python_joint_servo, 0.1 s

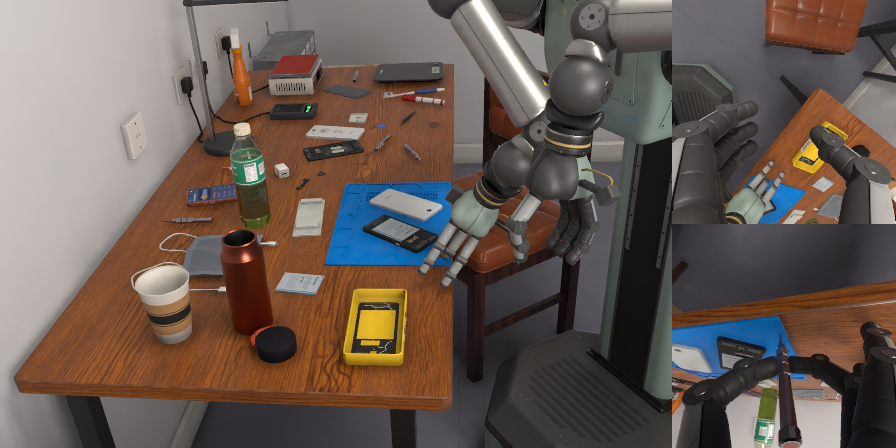R joints 112 -21 -125 101 -78 9 157, 441 -14 47, 31 -45 -84, 69 71 -13, 5, tips 0 -13 129, 23 81 144, 0 10 131, -23 81 144. L joints 139 55 -126 125 -76 15 -26, 472 292 216, 18 0 -98, 98 -2 18, 52, tips 0 36 145, 23 -34 146, 0 -34 146, -23 -34 146. Torso joints 629. Base. Camera 1056 971 770, -33 -80 -49, -90 42 -8
right.servo_j([1.959, -0.370, -2.184, 1.767, -1.356, 0.153, 2.737])
right.gripper.move(0.005)
right.move_thumb(0.000, -0.013, 0.129)
right.move_index(0.023, 0.081, 0.144)
right.move_middle(0.000, 0.010, 0.131)
right.move_ring(-0.023, 0.081, 0.144)
left.servo_j([2.429, 0.961, -2.200, 2.186, -1.319, 0.263, -0.446])
left.gripper.move(0.052)
left.move_thumb(0.000, 0.036, 0.145)
left.move_index(0.023, -0.034, 0.146)
left.move_middle(0.000, -0.034, 0.146)
left.move_ring(-0.023, -0.034, 0.146)
torso.move(0.629)
base.move(0.000, 0.000, 0.000)

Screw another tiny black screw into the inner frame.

right.servo_j([1.968, -0.357, -2.175, 1.775, -1.357, 0.158, 2.730])
right.gripper.move(0.000)
right.move_thumb(0.000, 0.009, 0.112)
right.move_index(0.023, 0.082, 0.144)
right.move_middle(0.000, -0.024, 0.098)
right.move_ring(-0.023, 0.082, 0.144)
left.move_middle(0.000, -0.034, 0.147)
left.move_ring(-0.023, -0.034, 0.147)
